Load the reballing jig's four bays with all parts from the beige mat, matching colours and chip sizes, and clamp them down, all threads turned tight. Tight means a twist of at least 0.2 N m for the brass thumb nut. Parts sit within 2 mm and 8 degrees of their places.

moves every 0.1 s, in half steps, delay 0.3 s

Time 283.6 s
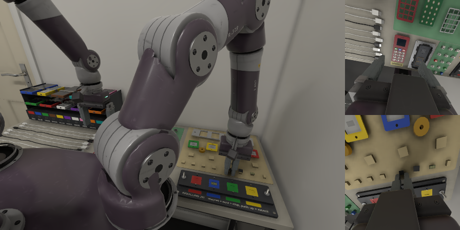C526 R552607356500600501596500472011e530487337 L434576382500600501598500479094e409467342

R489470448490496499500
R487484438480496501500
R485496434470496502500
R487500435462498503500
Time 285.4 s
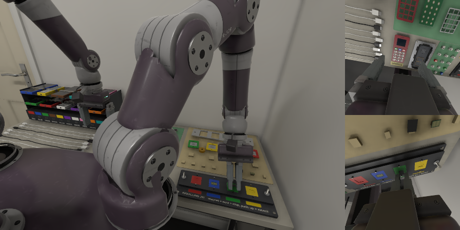C526 R549602336501590457597488478011e527487340 L434576382500600501598500479094e409467342

R497502500491494495500
R497504500
hold
R499502499
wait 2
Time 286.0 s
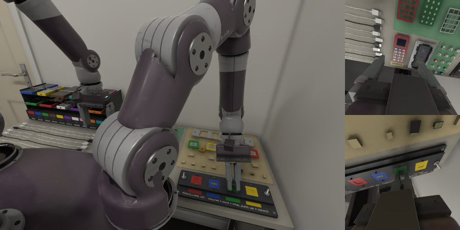C526 R548603336504588454597486481011e527489342 L434576382500600501598500479094e409467342

R497498500
hold
hold
hold
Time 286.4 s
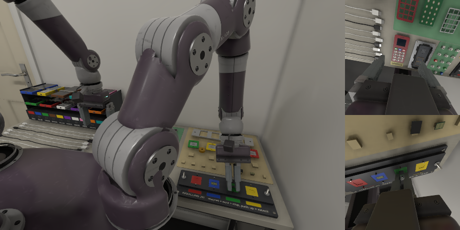C526 R548603336504588454597486481011e527489342 L434576382500600501598500479094e409467342

R499498499500500500503
hold
hold
hold
hold
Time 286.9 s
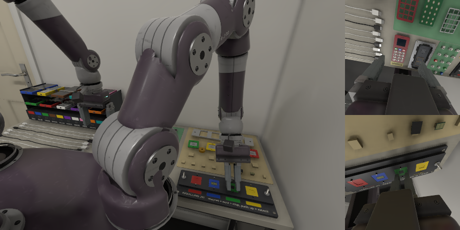C526 R548603336504588454597486481014e527489342 L434576382500600501598500479094e409467342

hold
R499492499
R499486499
R500480500507504501500
R503480503516508501500
R510486507524520501500
R519492512533536500500
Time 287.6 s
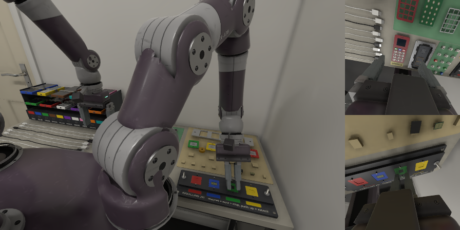C526 R548602336504589454597486481014e526487341 L434576382500600501598500479094e409467342

R529496519537552496500
R537498524538564492500
R543498530535574489500
R548498531529580486500
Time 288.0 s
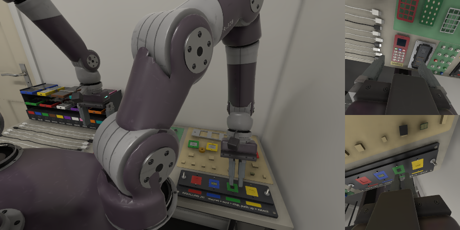C526 R550599338498595469593491465014e528484335 L433576382500600501598500479094e409467342

R549498533519584485500
R549498533511586488500
R548498531504584493500
R545498528500580497500
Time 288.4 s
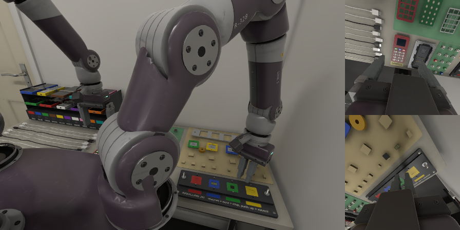C526 R561599344497600497556500417014e533483327 L434576382500600501598500479094e409467342

R539500526501568499500
R530502520501556499500
R520510514500540500500
R512518508500526500500
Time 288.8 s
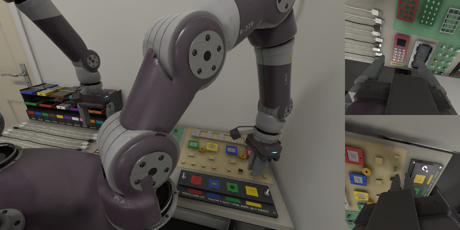C526 R570599350500600501506501400014e535486329 L434576382500600501598500479094e409467342

R504520504500512497500
R500514500
R497506497
hold
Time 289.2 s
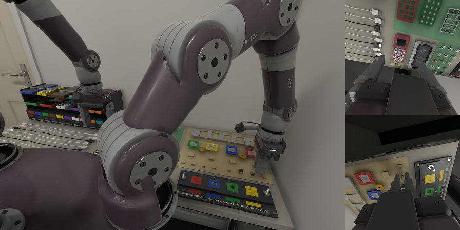C526 R576602354500600501475501403014e539490331 L434576382500600501598500479094e409467342

hold
hold
hold
R497498500
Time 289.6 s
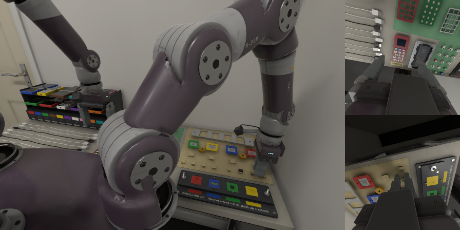C526 R576604354501600501473501404014e539491331 L434576382500600501598500479094e409467342

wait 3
R499500499
R499504499
R499508499
R497510500
R497508500
R499504499
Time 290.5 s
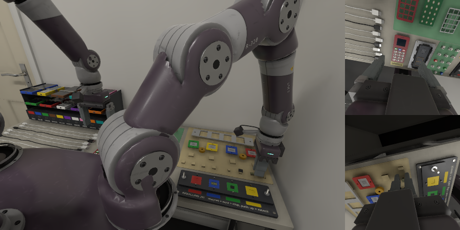C526 R576605354501600501473501404014e540492332 L434576382500600501598500479094e409467342

hold
hold
R496498499
hold
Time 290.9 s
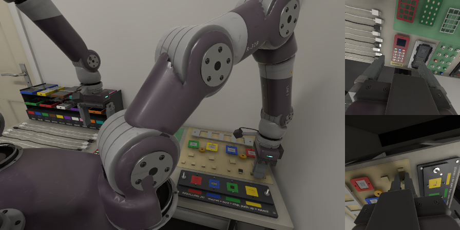C526 R576607354501600501473501404014e541493332 L434576382500600501598500479094e409467342

hold
R499498499
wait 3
R499498499501500501493
hold
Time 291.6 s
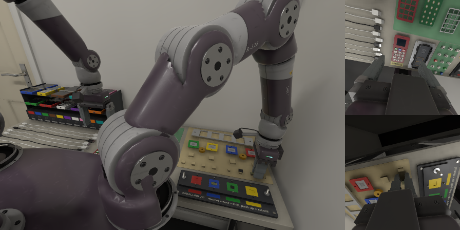C526 R576607354501600501473501404014e541493332 L434576382500600501598500479094e409467342

hold
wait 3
R497486497
R496474496
R490460485
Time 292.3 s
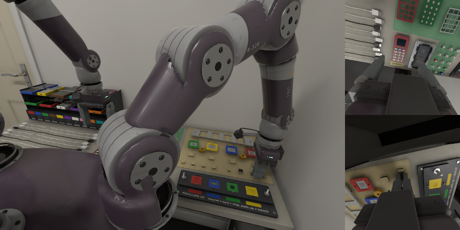C526 R576607354501600501473501404008e541494332 L434576382500600501598500479094e409467342

R482454469499498499500
R476458453500496492500
R473470441501496482500
R473484439501498473500
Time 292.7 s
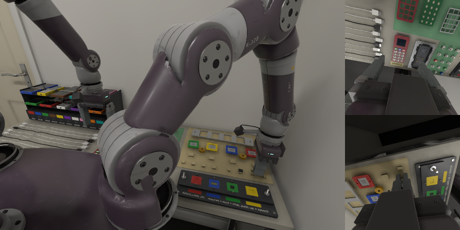C526 R575603353501600501473501404008e539490330 L434576382500600501598500479094e409467342

R474494446502498469500
R478504460503498470500
R482512475503500473500
R488516483502502474500e421546464 Le500498500
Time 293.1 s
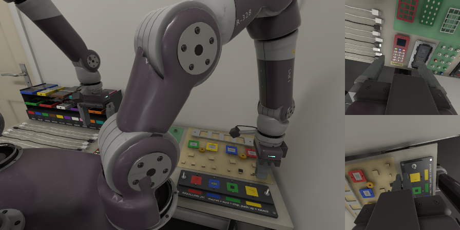C526 R570597342513599502476505403008e531481323 L434576382500600501598500479094e409467342

R490518485501502476500
R493520490501502479500e453540480 Le500498500
R497514497501500484500e480524495 Le501496501
R499508501
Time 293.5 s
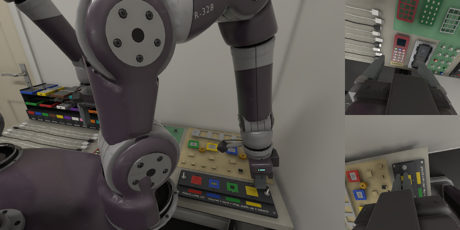C526 R567599336533594505478512403008e518485316 L434576382500600501598500479094e409467342

hold
hold
hold
hold
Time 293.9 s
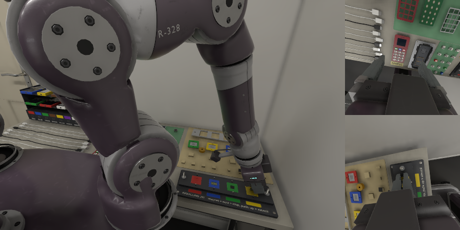C526 R567602335543590505479515403008e511491314 L433576382500600501598500479094e409466342

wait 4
R496500499489510498500
R496502499477516495500e527494547 Le500498500
R497504500481512496500
R500504500
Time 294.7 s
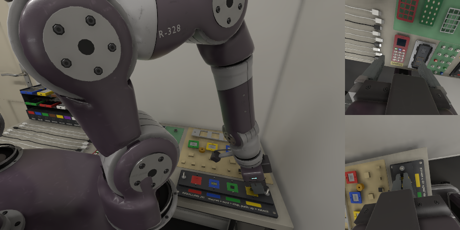C526 R567602335543590504478515403008e511491314 L433576382500600501598500479094e409466342

hold
R497498497500500500500
hold
R496500499
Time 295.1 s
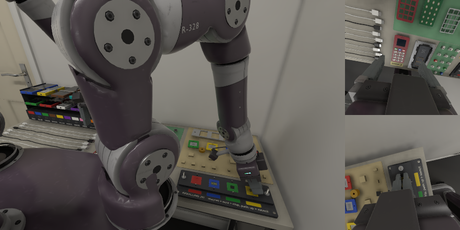C526 R566603335545589491471505404008e515490320 L434576382500600501598500479094e409466342

hold
hold
hold
R499498499500500500504
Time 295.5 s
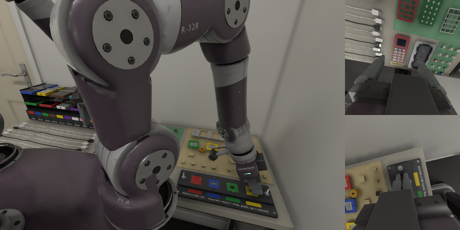C526 R566603335544589491471505404008e515490320 L434576382500600501598500479094e409466342

hold
hold
hold
hold
hold
